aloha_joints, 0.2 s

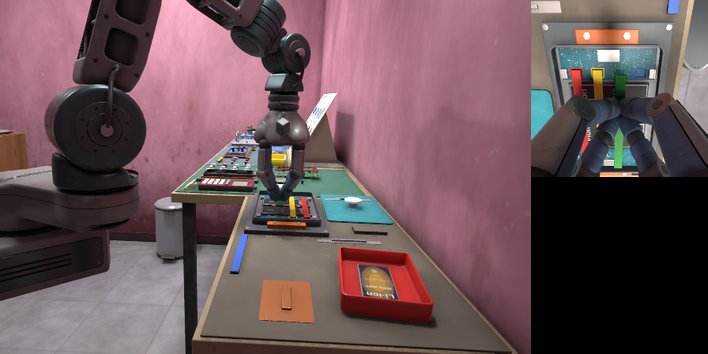R joints 66 -62 9 114 0 57 -96, 461 -179 58, -1 0 -100, -3 100 0, 1, tips 0 -10 159, 12 0 159, 0 11 159, -11 0 159. Torso joints 507. Base. Camera -26 -689 240, 64 74 -21, 76 -65 3
[1.155, -1.078, 0.161, 1.996, 0.008, 0.990, -1.683, 0.01, 0.000, -0.010, 0.159, 0.012, 0.000, 0.159, 0.000, 0.011, 0.159, -0.011, 0.000, 0.159, 0.507, 0.000, 0.000, 0.000]

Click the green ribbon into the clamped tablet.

[1.155, -1.080, 0.175, 2.013, 0.004, 0.953, -1.677, 0.00, 0.000, 0.000, 0.154, 0.001, 0.000, 0.153, 0.000, -0.002, 0.154, 0.001, 0.000, 0.153, 0.507, 0.000, 0.000, 0.000]
